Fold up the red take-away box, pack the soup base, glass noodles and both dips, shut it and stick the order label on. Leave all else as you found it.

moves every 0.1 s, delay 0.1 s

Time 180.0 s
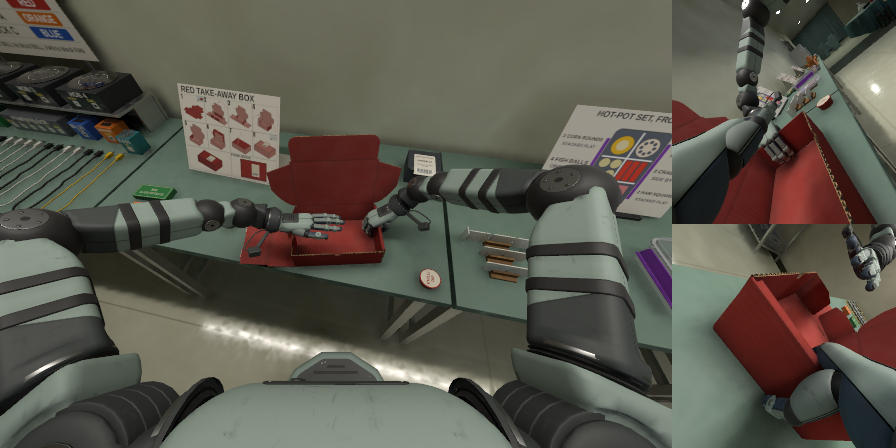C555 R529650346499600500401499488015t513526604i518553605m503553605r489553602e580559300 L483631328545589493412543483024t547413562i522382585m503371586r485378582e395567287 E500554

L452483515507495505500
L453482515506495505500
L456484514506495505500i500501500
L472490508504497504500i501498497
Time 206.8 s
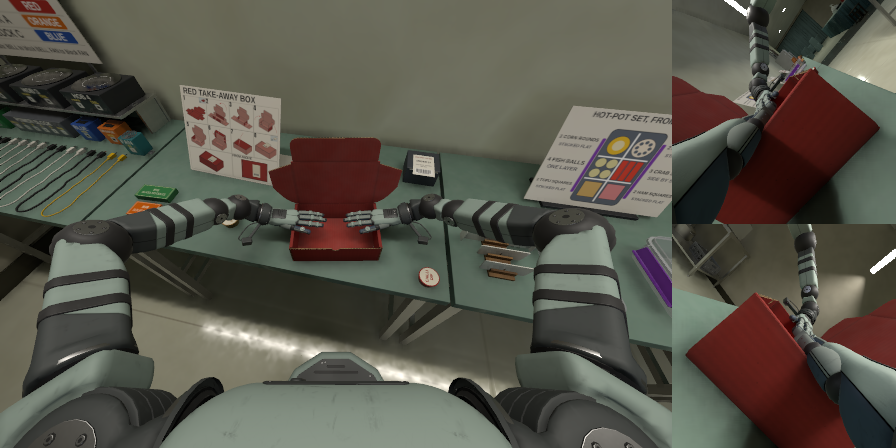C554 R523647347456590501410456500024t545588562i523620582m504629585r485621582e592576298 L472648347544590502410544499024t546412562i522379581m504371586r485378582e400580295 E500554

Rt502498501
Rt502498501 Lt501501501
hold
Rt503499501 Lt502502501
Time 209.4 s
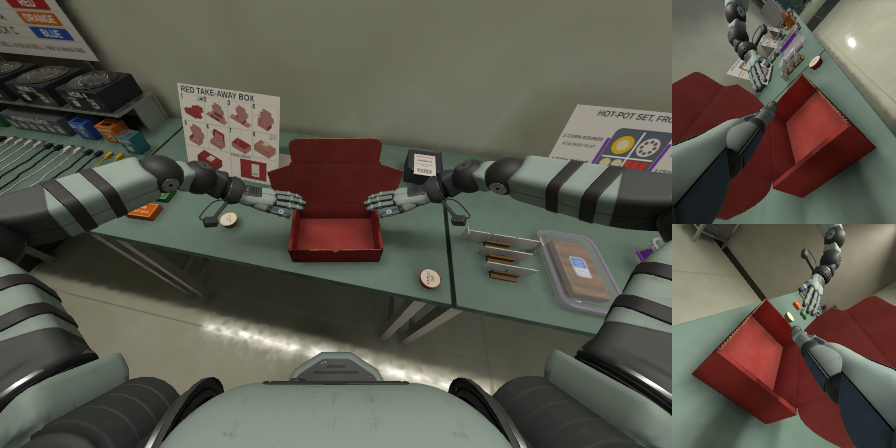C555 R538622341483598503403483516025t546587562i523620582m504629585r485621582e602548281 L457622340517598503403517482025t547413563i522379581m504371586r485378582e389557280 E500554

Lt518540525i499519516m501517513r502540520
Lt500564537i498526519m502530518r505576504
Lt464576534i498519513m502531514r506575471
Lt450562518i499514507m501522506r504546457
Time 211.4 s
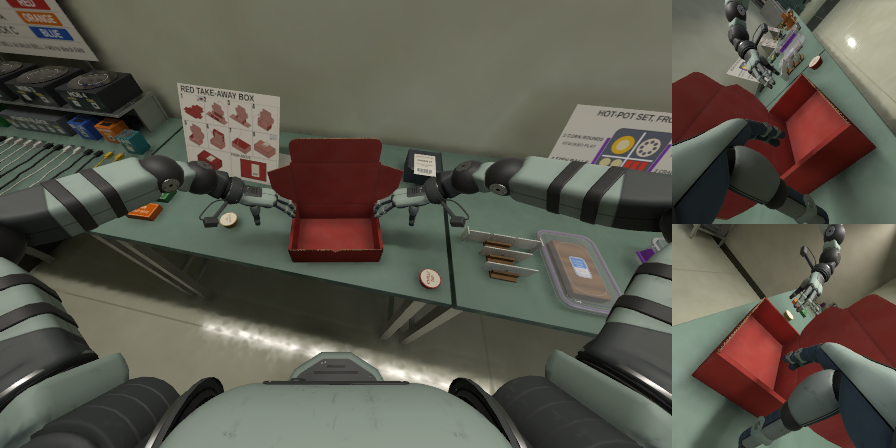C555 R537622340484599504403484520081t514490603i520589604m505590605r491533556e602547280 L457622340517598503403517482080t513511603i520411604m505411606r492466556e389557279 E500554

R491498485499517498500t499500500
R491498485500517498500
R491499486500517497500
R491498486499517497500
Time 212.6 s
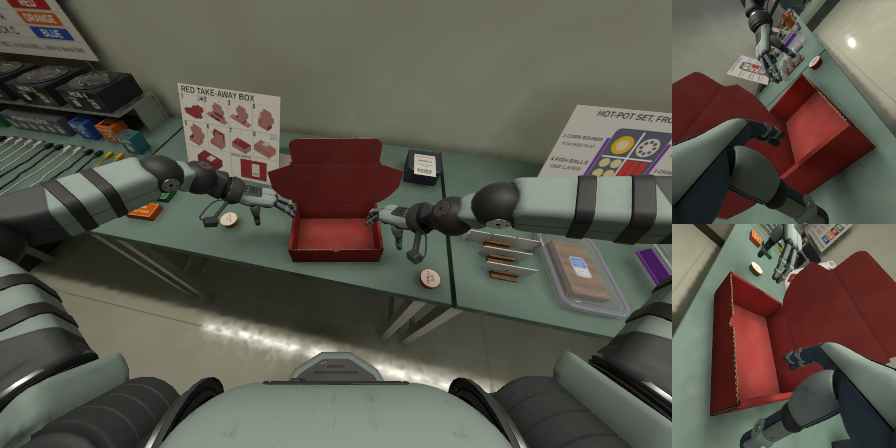C555 R529621327496600507430492571081t513490603i520589604m505590605r491533556e602539276 L457622340517598503403518482080t513511603i520411604m505411606r492466556e389557280 E500554

B500501500
B502506501
B504513503
B507521505
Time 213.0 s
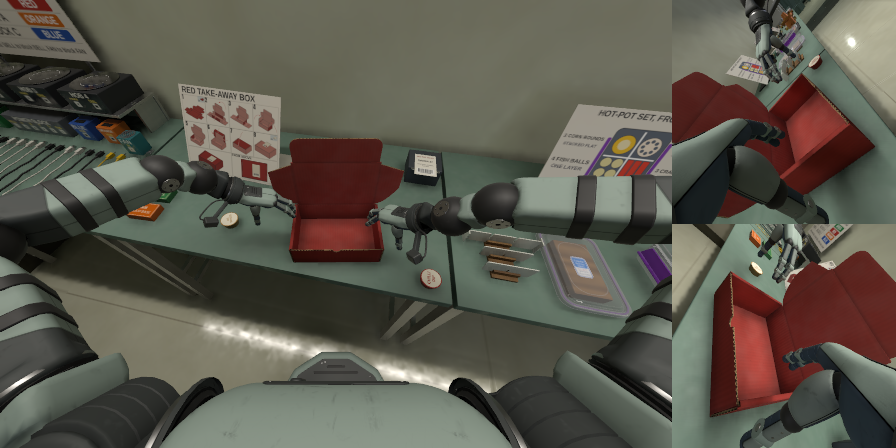C555 R528621327495600507430492571081t513490603i520589604m505590605r491533556e601539276 L457622340517599503403517482080t513511603i520411604m505411606r492466556e389557280 E500554

B509528506
B512535508
B513541509
B515547510
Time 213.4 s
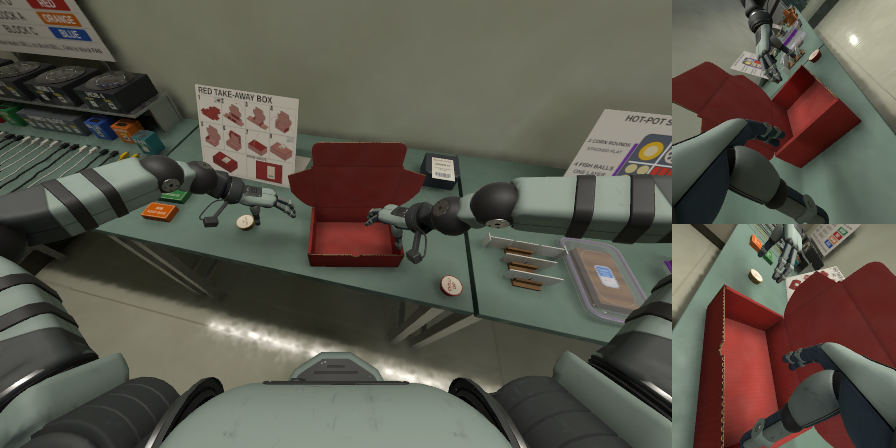C555 R528621327496600507430492571081t513490603i520589604m505590605r491533556e603539275 L457622340517598503403517482080t513511603i520411604m505411606r492466556e391557280 E500554

B516552511
B518556513
B519560513
B521564514
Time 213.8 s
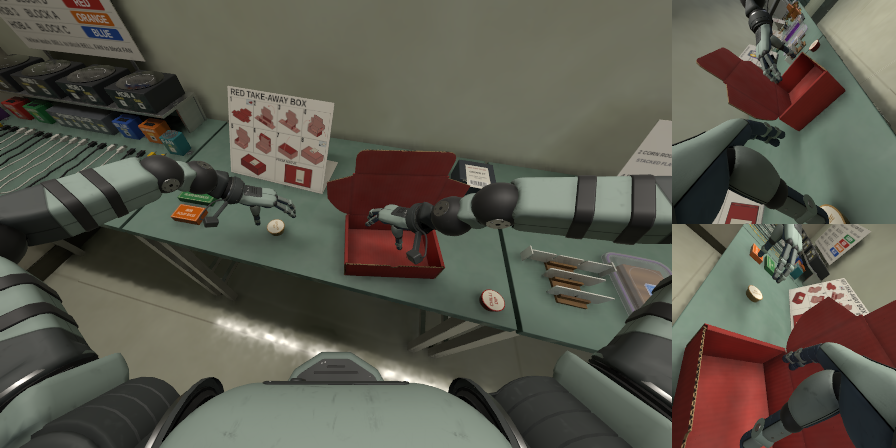C555 R529621327496600507430492571081t513490603i520589604m505590605r491533556e605539274 L457622340517598503403517482080t513511603i520411604m505411606r492466556e392557280 E500554

B521567515
B522569515
B522570515
B522571516
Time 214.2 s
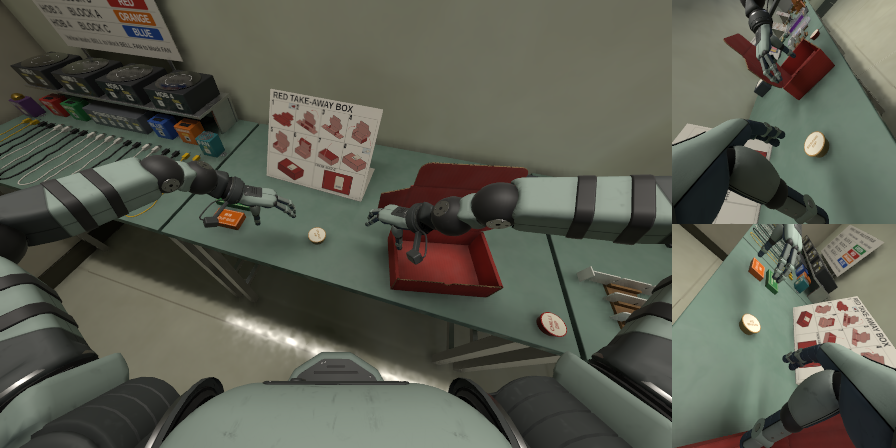C555 R529621327496600507430492571081t513490603i520589604m505590605r491533556e605539274 L457622340517598503403517482080t513511603i520411604m505411606r492466556e393557279 E500554

B522571516
B522570515
B521568515
B520565514
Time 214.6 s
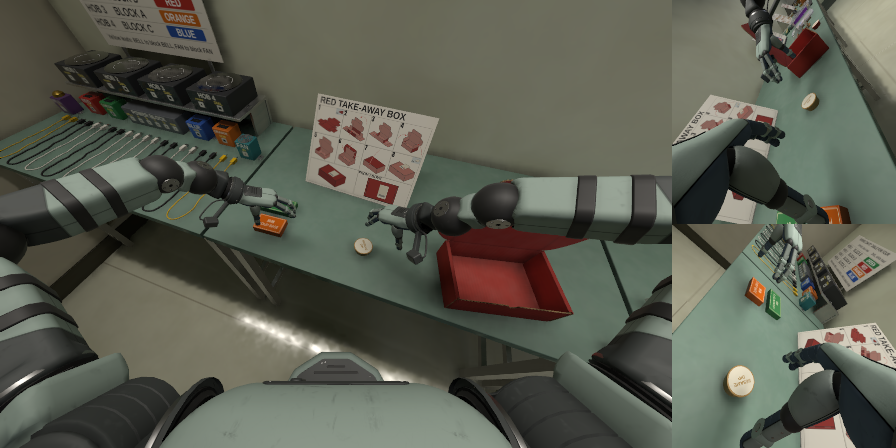C555 R529621327496600507430492571081t513490603i520589604m505590605r491533556e606539274 L457622340517598503403518482080t513511603i520411604m505411606r492466556e394557279 E500554

B520562514
B519559513
B517554512
B516549510
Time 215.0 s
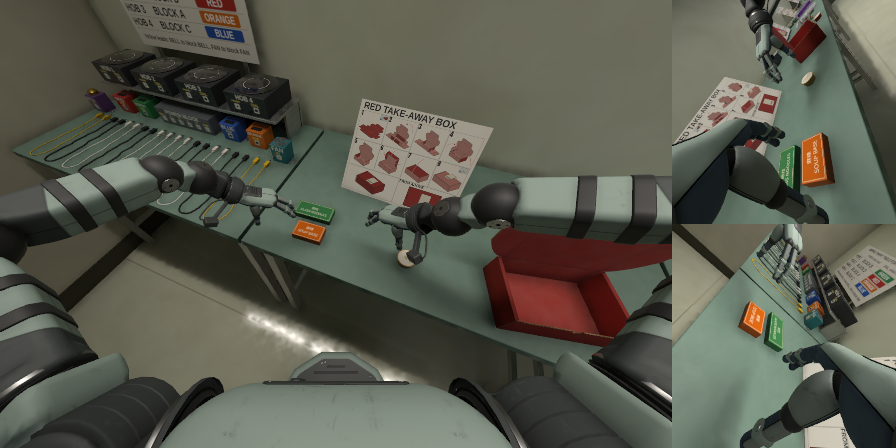C555 R529621327496600507430492571081t513490603i520589604m505590605r491533556e605539274 L457622340517598503403518482080t513511603i520411604m505411606r492466556e393557279 E500554

B514543510
B512538508
B510531507
B508524505
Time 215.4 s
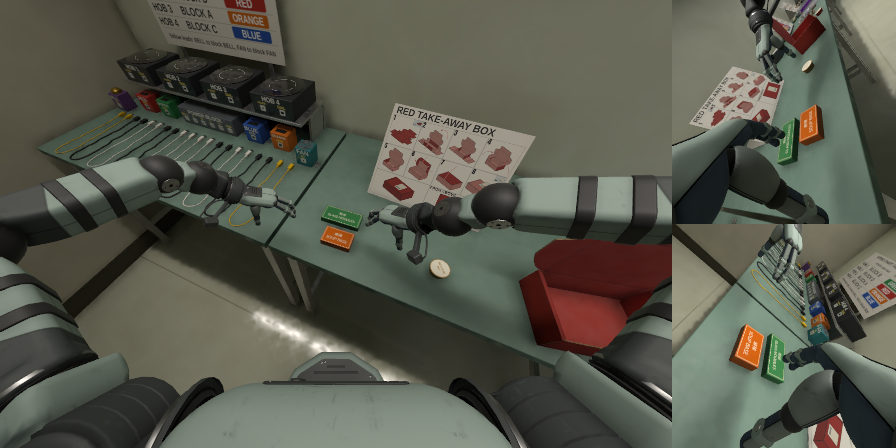C555 R529621327496600507430492571081t513490603i520589604m505590605r491533556e604539275 L457622340517598503403518482080t513511603i520411604m505411606r492466556e392557279 E500554

B505517504
B503510502
hold
hold
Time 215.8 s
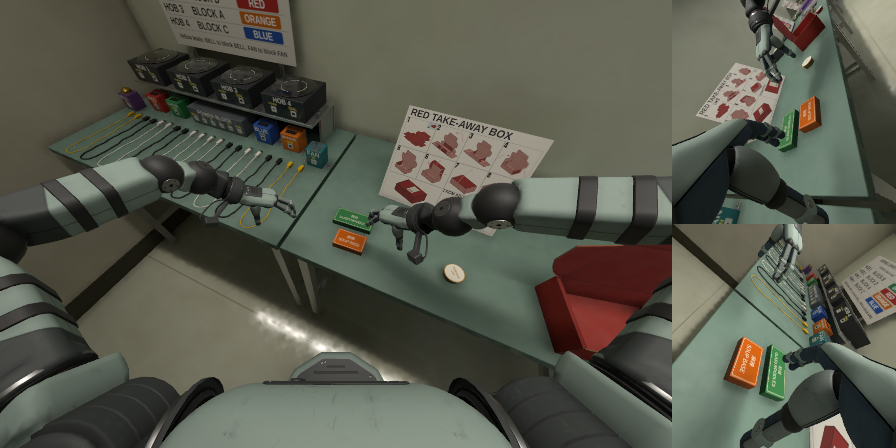C555 R529621327496600507430492571081t513490603i520589604m505590605r491533556e603539275 L458622340517598503403518482080t513511603i520411604m505411606r492466556e390557280 E500554

hold
hold
hold
R497500500500507499500t500501500i500499500m500498500
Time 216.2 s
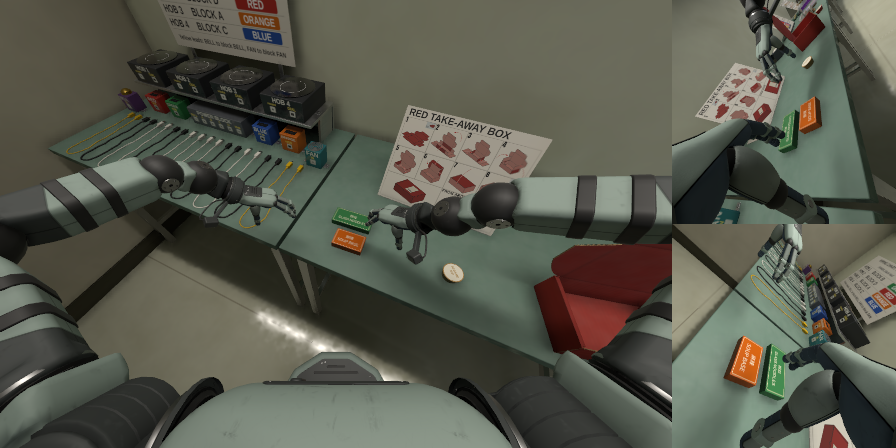C555 R529621327496600507430492571081t513490603i520589604m505590605r491533556e601539276 L457622340517598503403517482080t513511603i520411604m505411606r492466556e389557280 E500554

R496501501499514498500t500504501i500496501m500494500
R495501502499517497500t500504501i500495501
R494501503500518497500t500507502m500498501r500500499
R493501503500518497500t500502500m500499500
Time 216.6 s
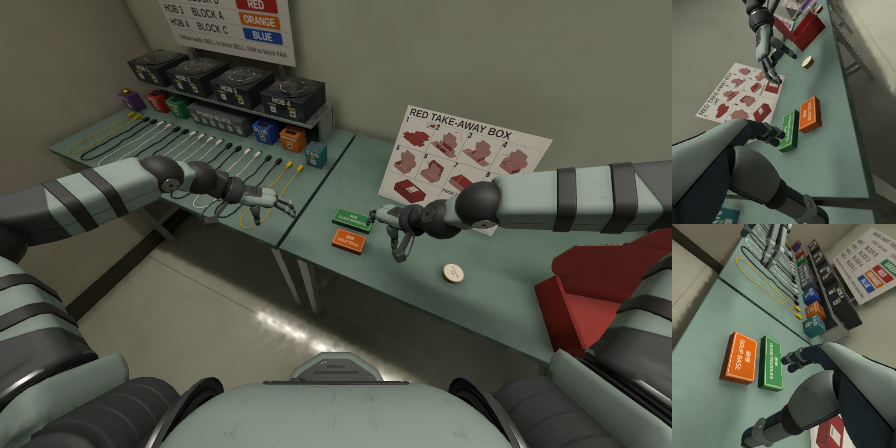C555 R527622328499600506442494582080t513493604i520586605m505585605r491533556e595535279 L457622340517598503403517482080t513511603i520411604m505411606r492466556e389557280 E500554

R493502503499518497500
R492502504499518497500m500499500
R491502504500517497500
R490503505500517498500
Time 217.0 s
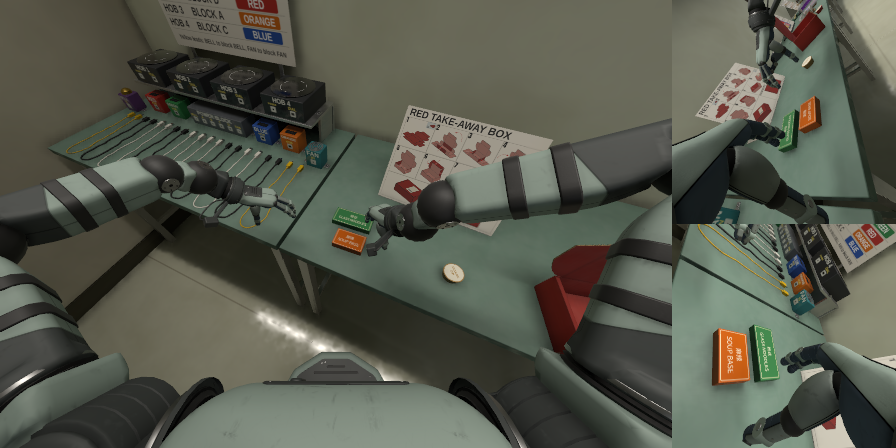C555 R524623330506600504468498595077t513495604i520584605m505584605r491533555e579528285 L457622340517598503403517482080t513511603i520411604m505411606r492466556e389557280 E500554

R489504505500518498500
R489504506499518497500
R488504507499518497500
R487504508500517498500
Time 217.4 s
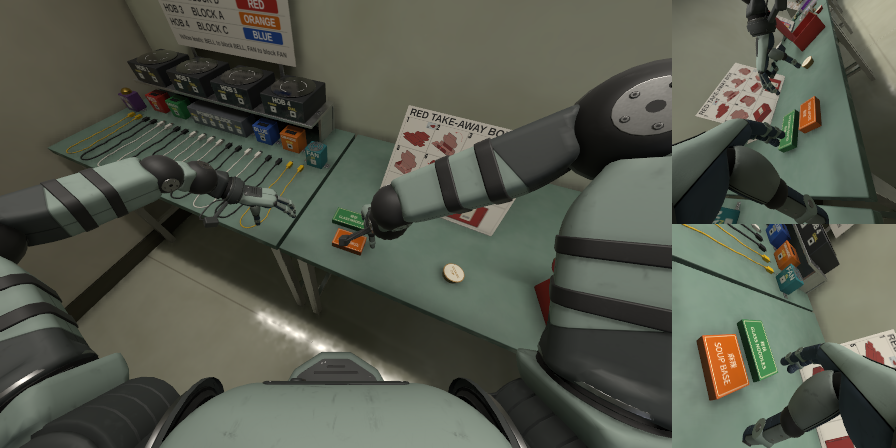C555 R520625332511599501494500600077t513495604i520584605m505584605r491533555e560526289 L457622340517598503403518482080t513511603i520411604m505411606r492466556e390557280 E500554

R487505507500517498500
R486506508500518497500
R485506509499518497500
R484506509499517497500
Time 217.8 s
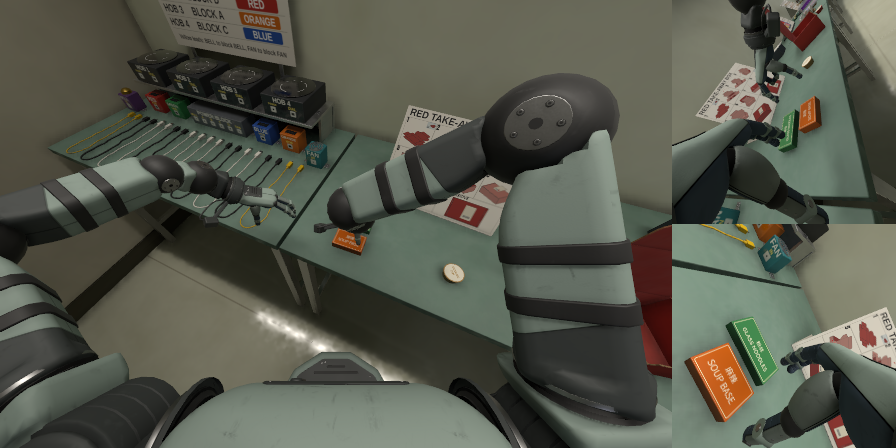C555 R513627336514599497520500598077t513495604i520584605m505584605r491533555e543529292 L457622340517598503403517482080t513511603i520411604m505411606r492466556e390557280 E500554

R485505508500516498500
R491503504500510499500
R498501501
hold
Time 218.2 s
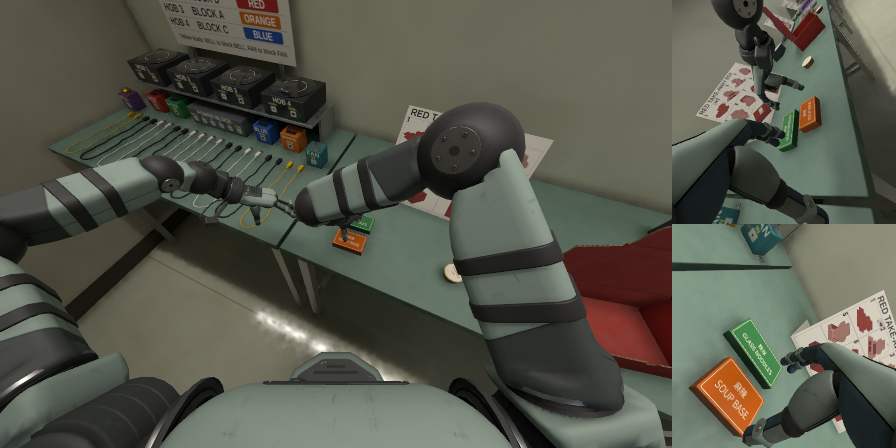C555 R509629339516598493537500593077t513495604i520584605m505584605r491533555e531535293 L457622340517598503403518482080t513511603i520411604m505411606r492466556e390557280 E500554

hold
hold
hold
hold
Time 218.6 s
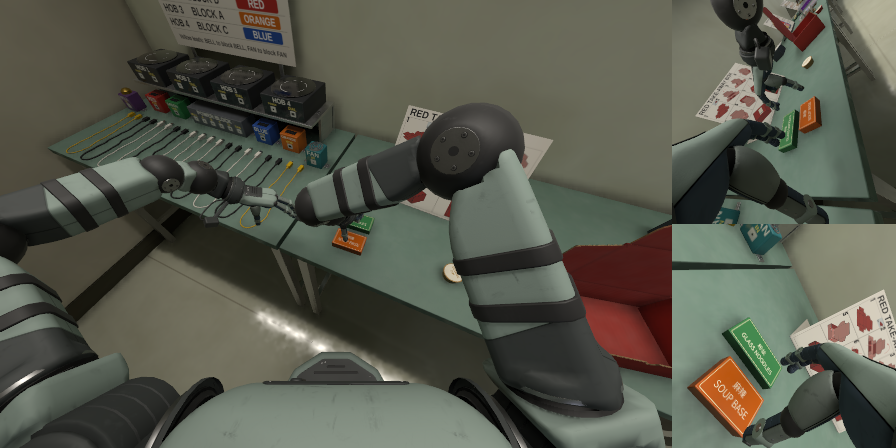C555 R509629339516598493537500593077t513495604i520584605m505584605r491533555e531535293 L457622340517598503403518482080t513511603i520411604m505411606r492466556e390557280 E500554

R502499500
hold
hold
hold
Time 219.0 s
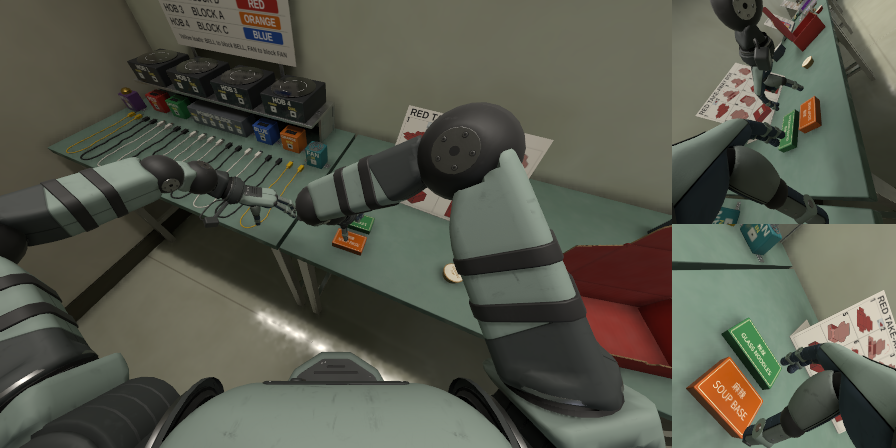C555 R509629339516598493537500593077t513495604i520584605m505584605r491533555e531535293 L457622340517598503403518482080t513511603i520411604m505411606r492466556e390557280 E500554

R501518499e496516508
R501536500e493528513
R501538500e491529512
R501529500e493523509
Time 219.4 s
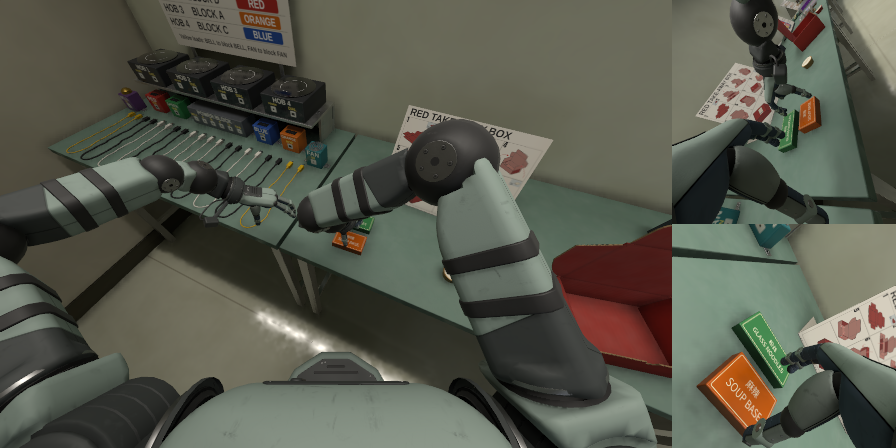C555 R509639340516598493537500593077t513495604i520584605m505584605r491533555e530541296 L457622340517598503403518482080t513511603i520411604m505411606r492466556e390557280 E500554

R500524498e498523509
R501522498e501523509
R502513499e502517507
R502504500
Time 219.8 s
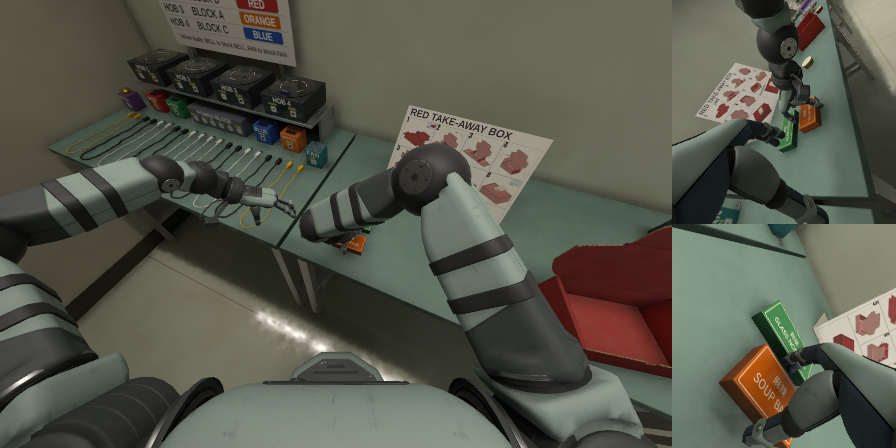C555 R509649339516598493537500593077t513495604i520584605m505584605r491533555e529550300 L457622340517598503403518482080t513511603i520411604m505411606r492466556e390557280 E500554

hold
R501500498500499500500m500501500
hold
R501500499500500500500
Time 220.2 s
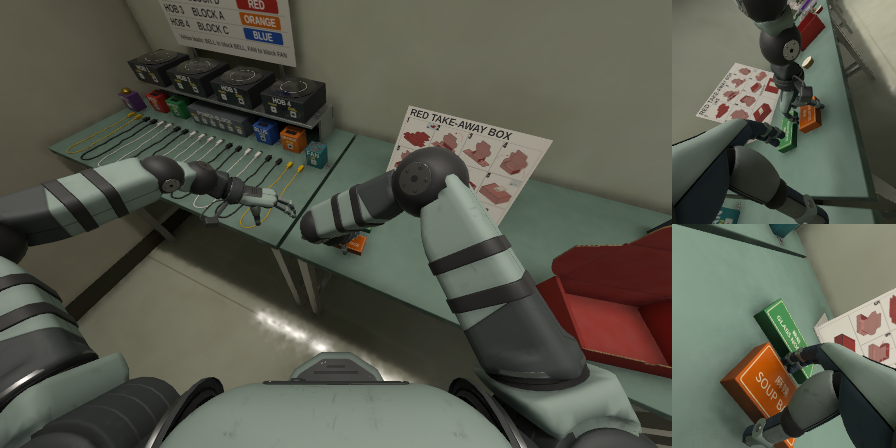C555 R509649340516598494536500593077t513495604i520584605m505584605r491533555e529552300 L457622340517598503403518482080t513511603i520411604m505411606r492466556e390557280 E500554

Rt500504500i500498500m500498500
Rt500507500i500495500m500495500
hold
Rt499507500i500496500m500495500
Rt499507500i500496500m500495500
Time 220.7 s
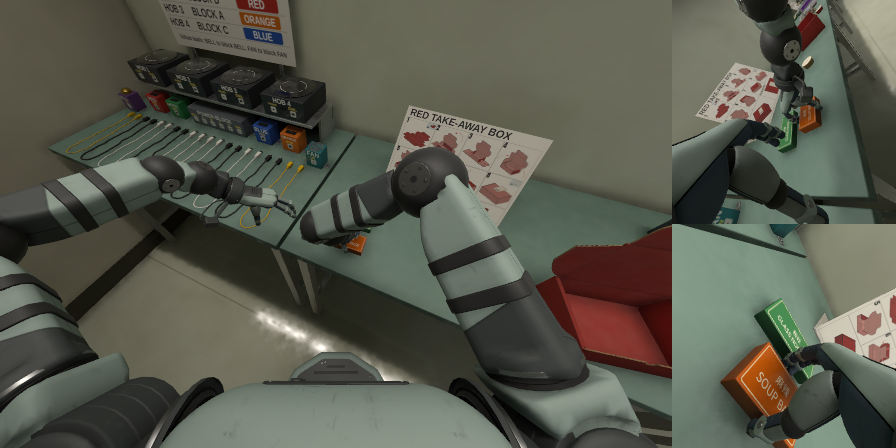C555 R509649340516598494537500593066t513501604i520579605m505580605r491533555e529552300 L457622340517598503403518482080t513511603i520411604m505411606r492466556e390557280 E500554

Rt500502500i500495500m500495500
Ri500496500m500495500
Ri500496500m500495500
Ri500495500m500495500
Rm500501500
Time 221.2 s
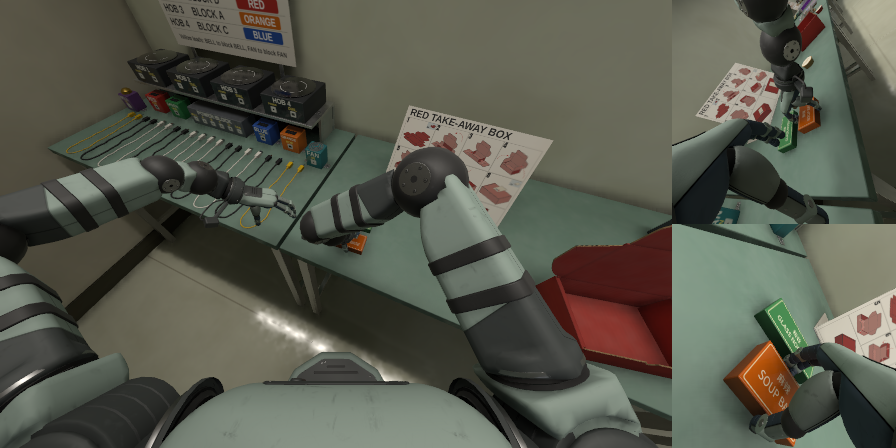C555 R509649340516598494537500593057t513504604i520574605m505573605r491533555e529552300 L457622340517598503403518482080t513511603i520411604m505411606r492466556e390557280 E500554

Rt500502501i500501500m501500500
Rt500511500i500498500m500496499
Rt501519499i499494500m500492499r500500498
Rt501523497i499489499m500489498
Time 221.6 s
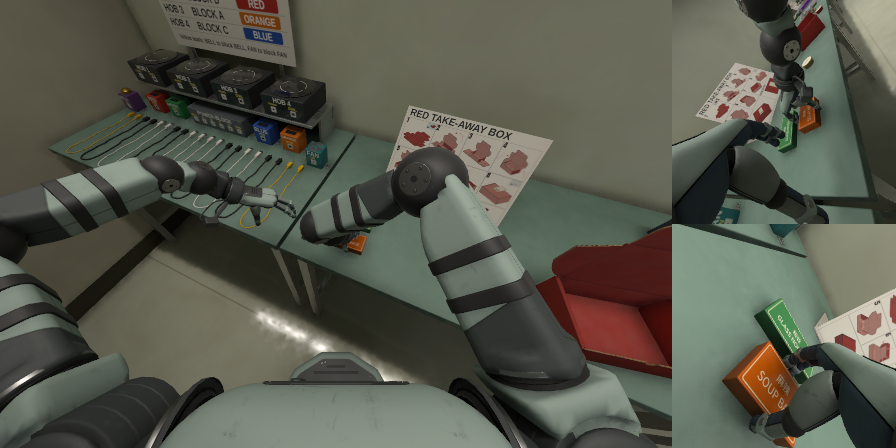C555 R509649339516598494537500593055t513505604i520572605m505572605r491533555e529552300 L457622340517598503403518482080t513511603i520411604m505411606r492466556e390557280 E500554

Rt501521498r500500497
Rt501521498i499488499m500488498
Rr500500498
Rr500500498
hold
R501496499r500500498 Lt499498501i500502501m500501500
R501476498500498500500 Lm500502500
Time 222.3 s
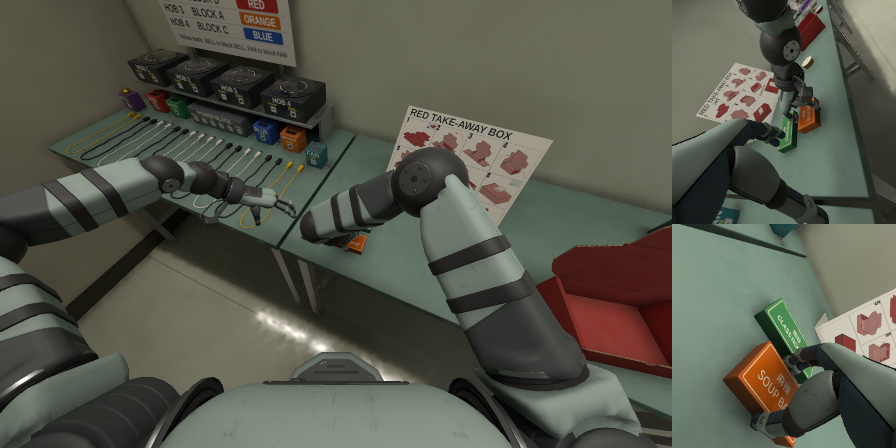C555 R509649339516598494537500593053t513506605i520571605m506571605r491534550e529552300 L457622340517598503403518482080t513511603i520411604m505411606r492466556e390557280 E500554

R502457498500495500500
R506459496500489500500r500501498
R510473495500484500500 L504499499500499500500
R512486495500482500500 L515501504500493502500
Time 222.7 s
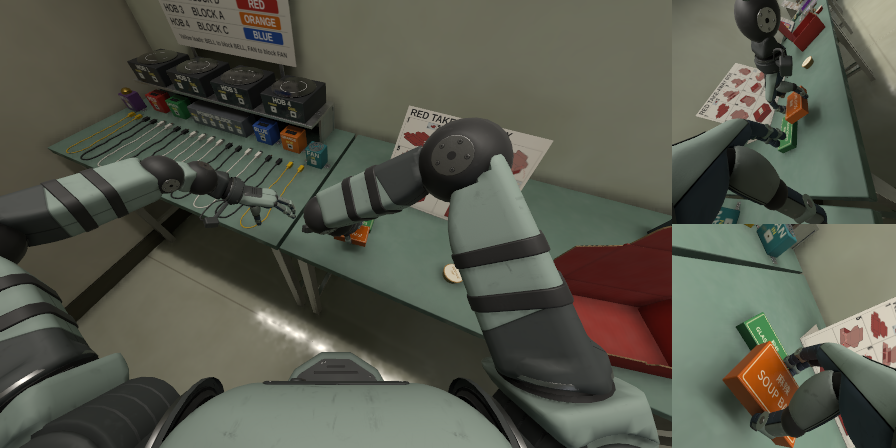C555 R510636339517598495526500597053t513506605i520571605m506571605r491534548e534541298 L457622340517598503403518482080t512509604i520412605m505412605r492466556e390557280 E500554

R512492496500481500500 L528503508500486504500
R513495495500481500500t500522497m499489498r500501499 L534504510501483504500
R515495495500481501500e534494498 L535504510501483504500
R516495494500481501500e539495497 L534503510501483504500
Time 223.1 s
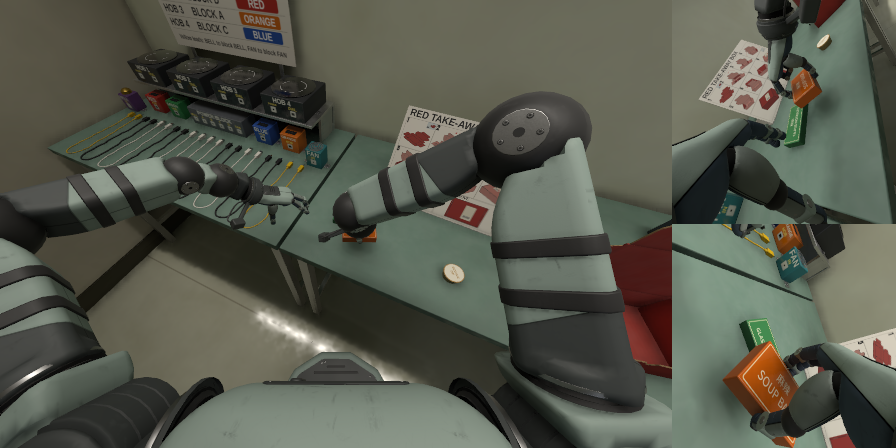C555 R515632337518598500498500600053t513506604i520571605m505571605r491535547e545534296 L468624344512599506408513464080t512509604i520413605m505412605r492466556e394556284 E500554

R517495493500481500500e541496496 L534503510501482504500
R519494493500481500500 L535503510501482504500
R522494492499481500500 L535504510500483504500
R525493491500481500500 L535504510500483504500
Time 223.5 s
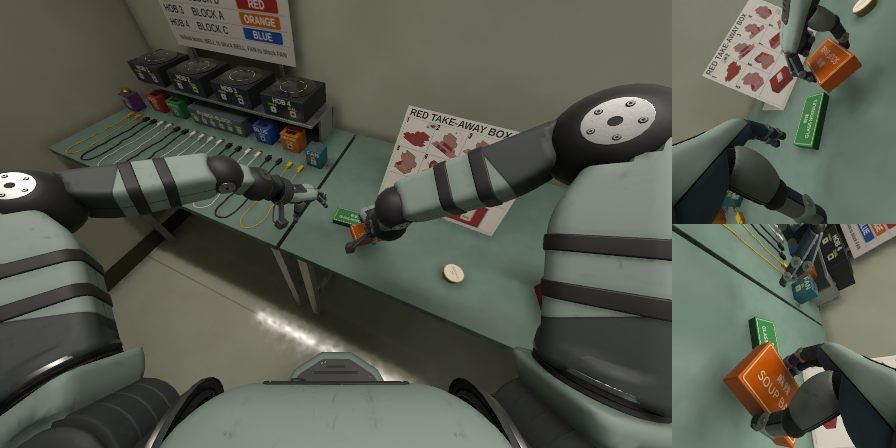C555 R522630335517598505471500596053t513506604i520571605m505571605r491535547e562532293 L482626349503600509419508441080t512509604i520413605m505412605r492466556e405554292 E500554

R526492491500481500500 L535503510501482504500e545498521
R527492490500481500500 L534503510501482505500e549499519
R528492490499480500500 L533504510501483505500
R530491489499480500500 L533504510500483504500
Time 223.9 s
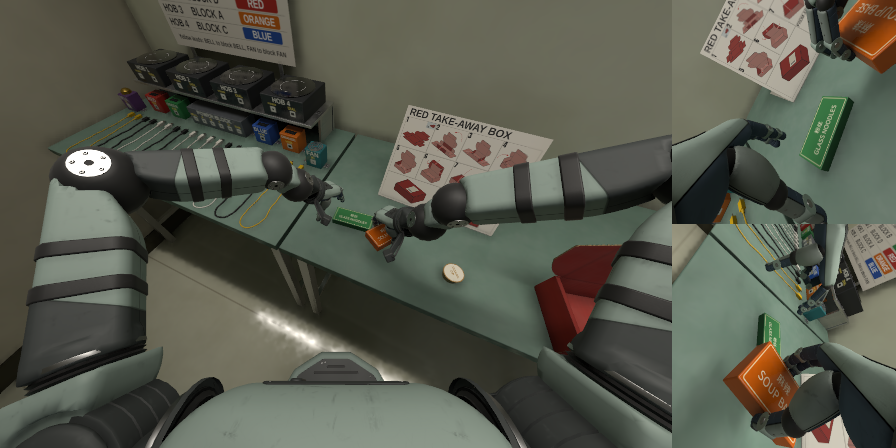C555 R531628332515598509449500586053t513506604i520571605m505571605r491535547e584532285 L494627353495599509434504425080t512509604i520413605m505412605r492466556e423552301 E500554

R531490489500480500500 L533504511500482504500
R532490488500481500500 L533504511501482504500
R533490488500481500500 L531504509501484504500
R534489488500480500500 L519502505501490503500
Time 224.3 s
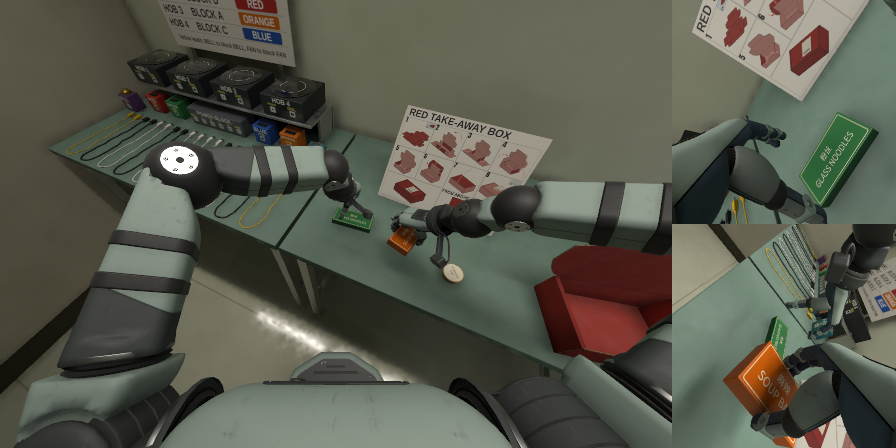C555 R546624328511599513424500565053t513506604i520571605m505571605r491535547e604538270 L509630359486599507458500409080t512509604i520413605m505412605r492466556e447553305 E500554

R534489488500480499500
R535488488500481499500e521519469
R533488488500482499500
R522493492500489500500
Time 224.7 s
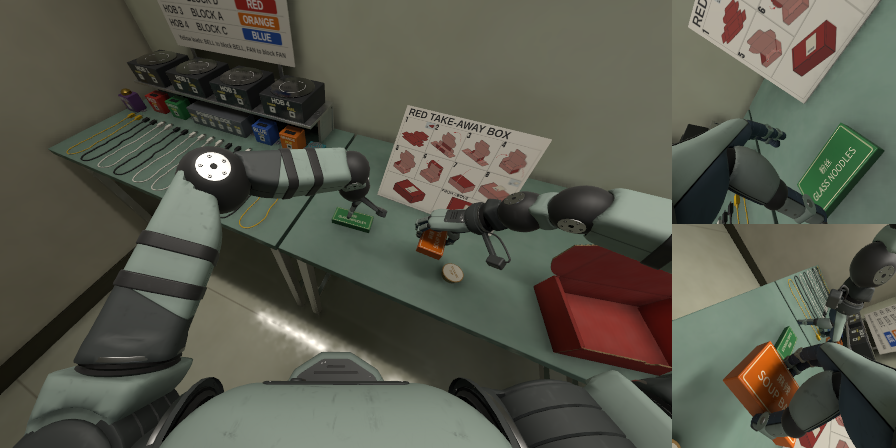C555 R559620324507598516410500544053t512506604i520571605m505571605r491535547e616546255 L512630360484598506464500407080t512509604i520413605m505412605r492466556e456554304 E500554

hold
R501499499499499499500
hold
hold
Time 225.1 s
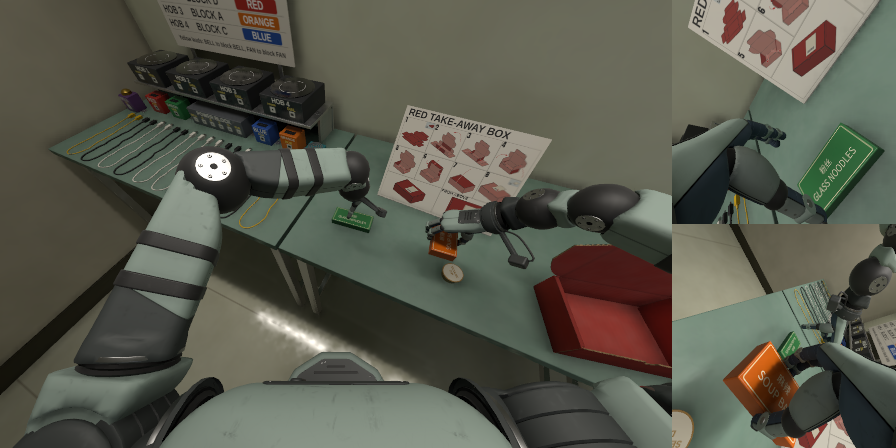C555 R565618322506599516406500535053t512506604i520571605m505571605r491535547e618549250 L512630360484598506463500407080t512509604i520413605m505412605r492466556e456554304 E500554

hold
L500499498
hold
R498498498
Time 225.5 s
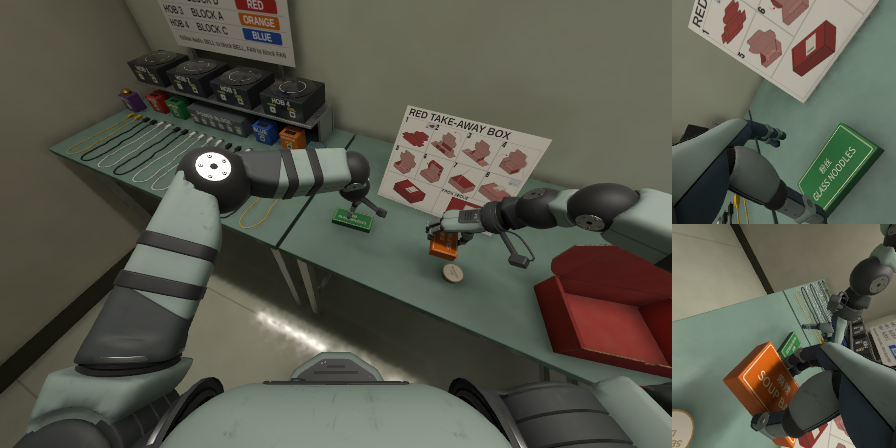C555 R565618322506599516406500535053t512506604i520571605m505571605r491535547e618548251 L512630360484598507463500407080t512509604i520413605m505412605r492466556e456554304 E500554

hold
hold
R499499499
hold
L499509500500499500500
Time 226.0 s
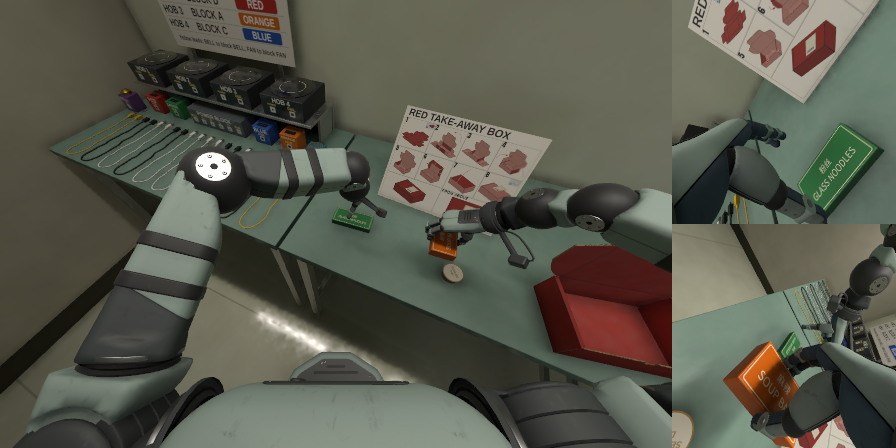C555 R565618322506599516406500535053t512506604i520571605m505571605r491535547e618548251 L512630360484598507463500407080t512509604i520413605m505412605r492466556e456554304 E500554

L499527501500498500500
L499537501500498500500
L498533500e504526504
L499526499500499499500e503522503
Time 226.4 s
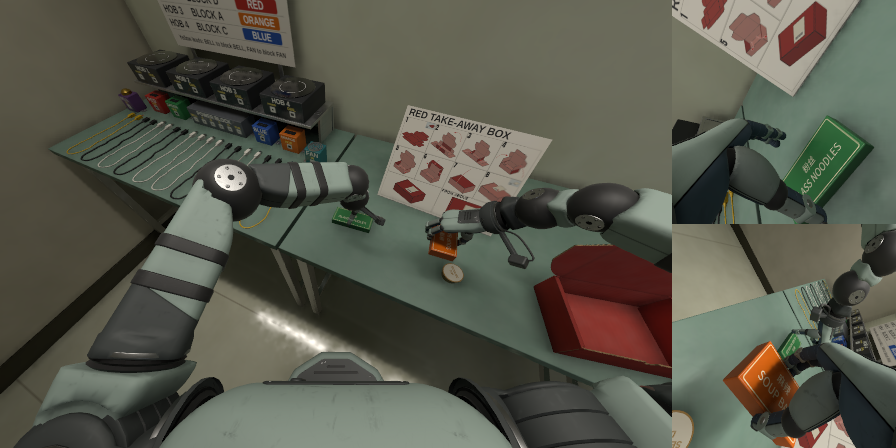C555 R565618322506599516406500535053t512506604i520571605m505571605r491535547e618548251 L512641361483598506465500406080t512509604i520413605m505412606r492466556e458560305 E500554

L498523499
L499517499
L499508498
hold
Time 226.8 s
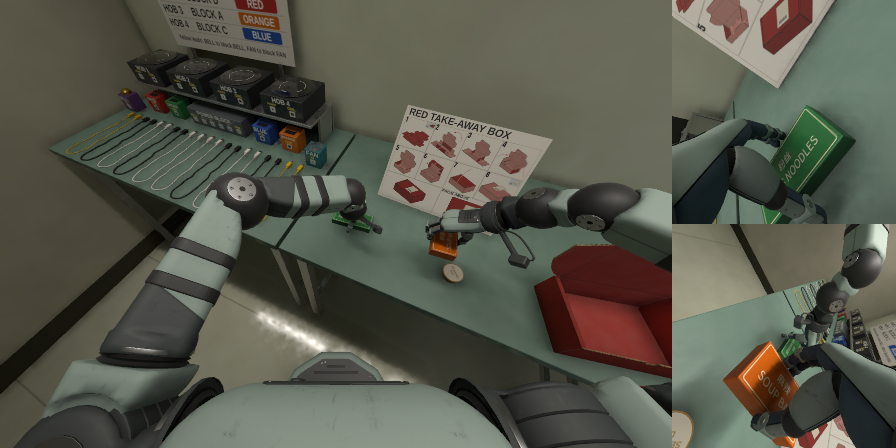C555 R565618322506599516406500535053t512506604i520571605m505571605r491535547e618548250 L512649361484599505466500406080t512509604i520413605m505412606r492466556e459567306 E500554

hold
L499499499
hold
hold
L498499500
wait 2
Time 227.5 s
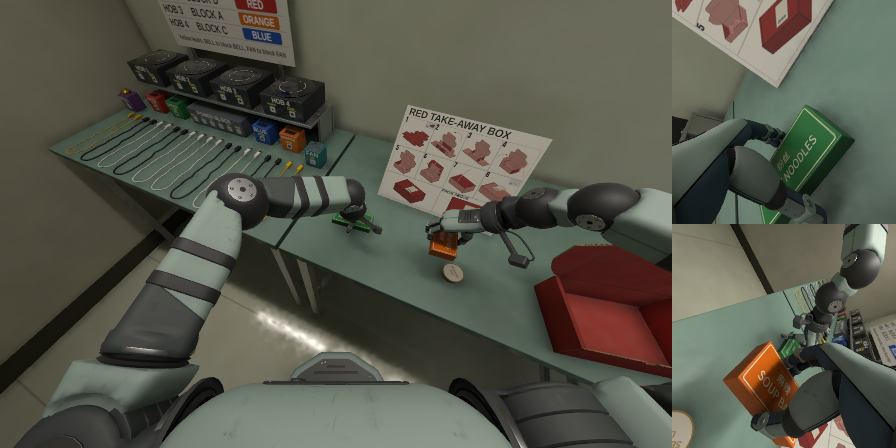C555 R565618322506599516406500535053t512506604i520571605m505571605r491535547e618548251 L512650361484599506466500406080t512509604i520413605m505412606r492466556e459567306 E500554

hold
Lt500494501i500504501m500503500
Lt500492501i500506501m500504500
Li500505500m500504499
Lt500496500i500504500m500504500
Lt500497500i500503500m500505500
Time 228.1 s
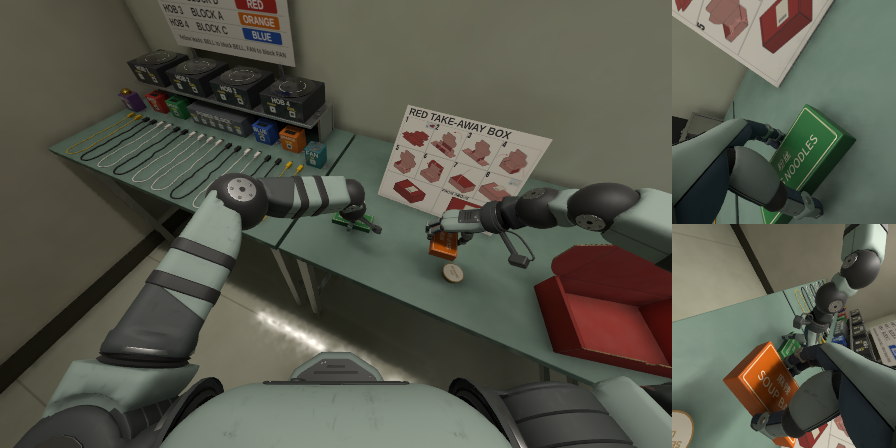C555 R565618322506599516406500535053t512506604i520571605m505571605r491535547e618548251 L512650361484599506466500406072t513502605i520418606m505416605r492466556e459567306 E500554

Lt500496500i500504500m500506500
Lt500496500i500504500m500505500
Lt500496500i500503500m500505500
Lt500496500i500504500m500505500
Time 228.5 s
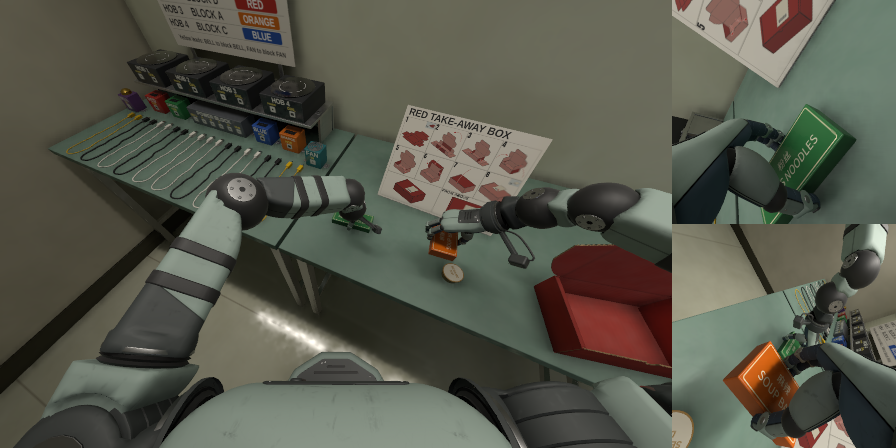C555 R565618322506599516406500535053t512506604i520571605m505571605r491535547e618548251 L512650361484599506466500406062t513498605i520423606m505422605r492466556e459567306 E500554

Lt500496500m500505500
Li500504500m500505500
Lt500501500i500504500m501500500
Lt500499500i500499500m500501500
Lt500491500i500502500m500504500r500500499
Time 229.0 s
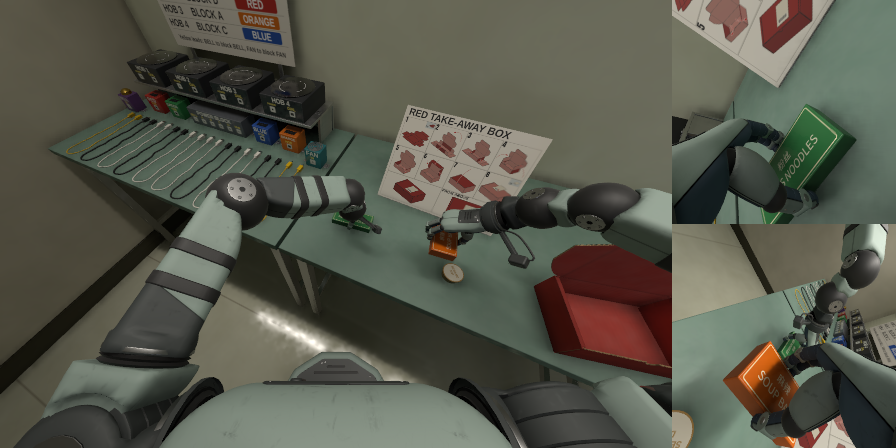C555 R565618322506599516406500535053t512506604i520571605m505571605r491535547e618548251 L512650361484599506466500406056t513496605i520427606m506427605r492466556e459567306 E500554

Lt501482499i499506500m499508499r500500497
Lt501478498i499510500m500510499
Rt499522497m500489498r500501500 Lt501480498m500510498
Lt501480497i500511499m500512498r500500498
Lr500500498
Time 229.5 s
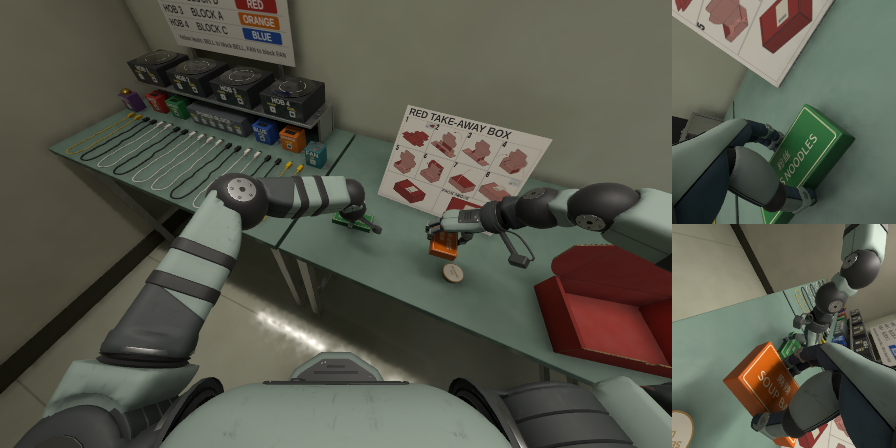C555 R565618322506599516406500535053t512506604i520571605m505571605r491536547e618548251 L512650361484599506466500406053t513493605i520428606m505428605r492466553e459567306 E500554

Lr500500498
Rt502522497 Li499509499m500511498r500500498
R493500491500497500500 L498487498
R482502477500490500500 L497465497500501500500t501479498i499509500r500500498
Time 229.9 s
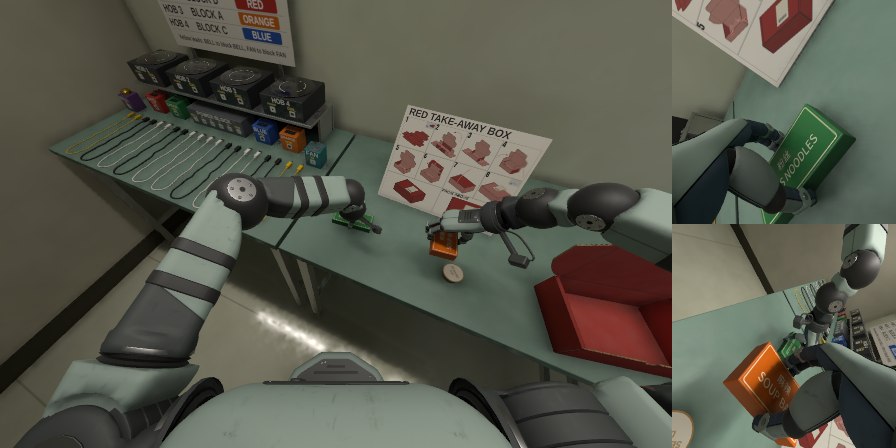C555 R565618322506599516406500535053t511506604i520571605m505571605r491536547e618548250 L512650361484599505466500406053t513493604i520428605m506428605r492466550e459567306 E500554

R474503466501485500500e504509496 L490453492501505500500
R472504462501483500500e506517497 L478459482501512500500
R478503470500487500500e505516500 L468473476500516500500r500499499
R488501485e501508502 L465482474500519500500
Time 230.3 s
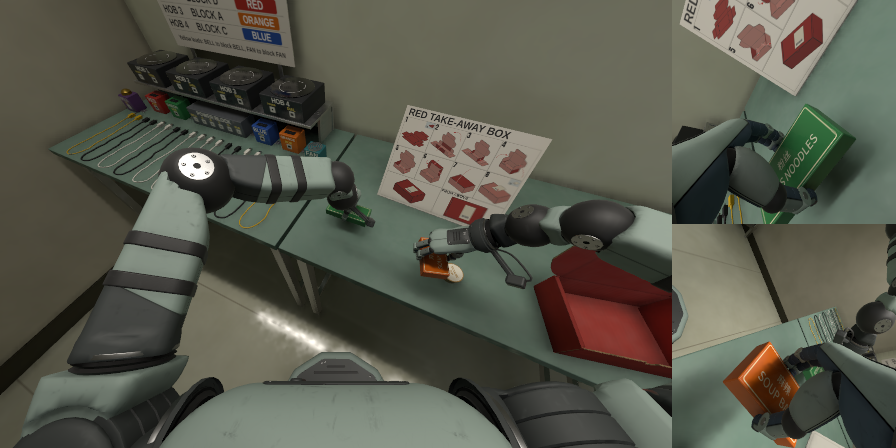C555 R556620310503598517401500517053t511506604i520571605m505571605r491536547e620552249 L507635357484598508458501409053t513493605i520428605m506428605r492466549e449556305 E500554

L464487474500520500500
L464489473500520500500e444493486
L465488473499519501500r500499499e446496483
L465488472499520501500
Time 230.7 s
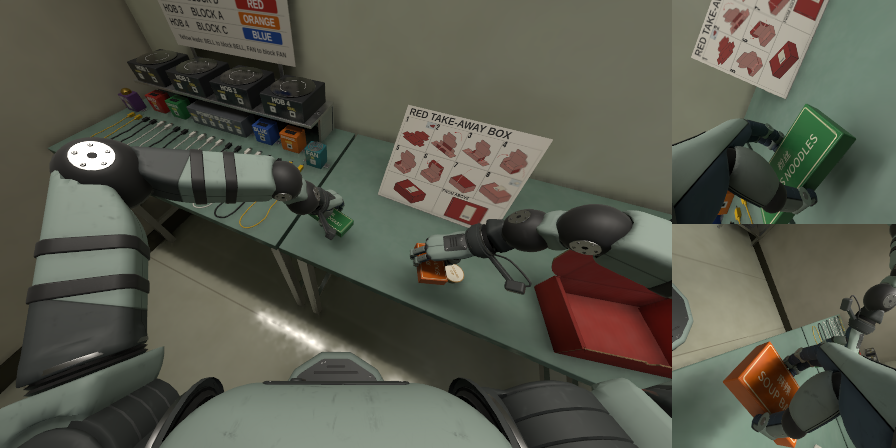C555 R553620307502599517401500512053t512506604i520571605m505571605r491536547e621555248 L493629347487598512435501424053t513493605i520428606m506428605r492465548e426549301 E500554

L465488472500520500500
Rt502522498 L464489473500519500500
L464488473500519500500
L464488473500520500500
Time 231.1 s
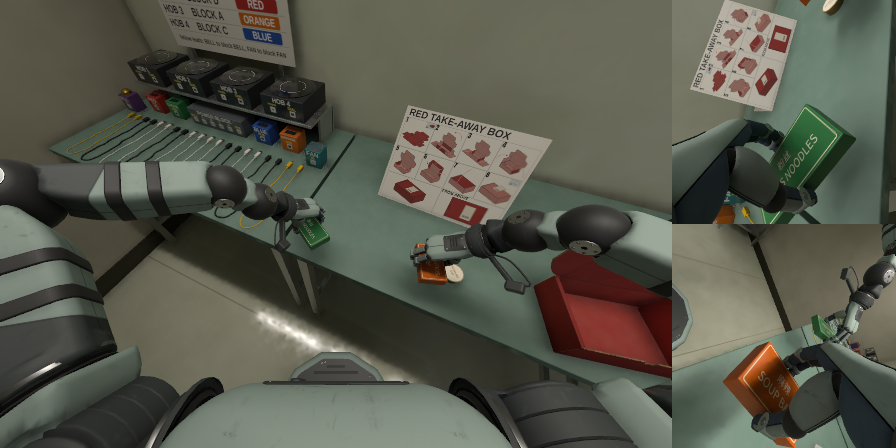C555 R554621307502599517401500512053t512506604i520571605m505571605r491536547e621555249 L477624334491598515414500448053t513493605i520428606m506428605r492464547e404548291 E500554

L472491479500515500500
L486495489499507500500
hold
hold
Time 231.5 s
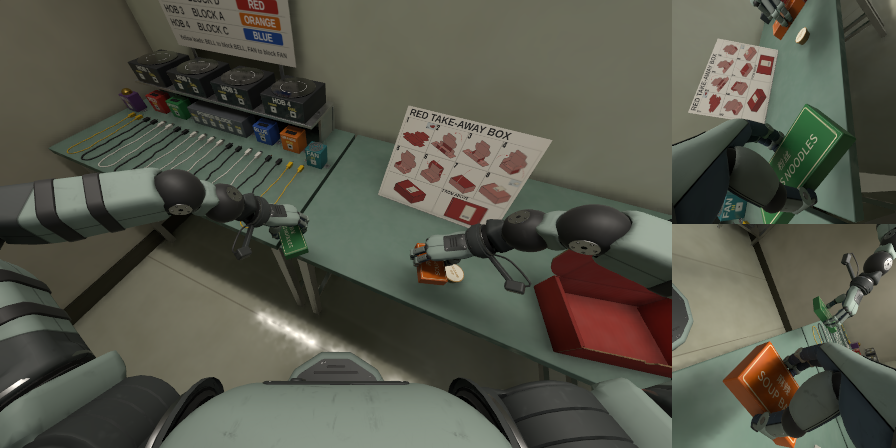C555 R554621307502599517401500512053t512506604i520571605m505571605r491536547e622555249 L469621328494599516407501464053t513493605i520428606m506428605r492464547e392550280 E500554

hold
hold
hold
B499496499
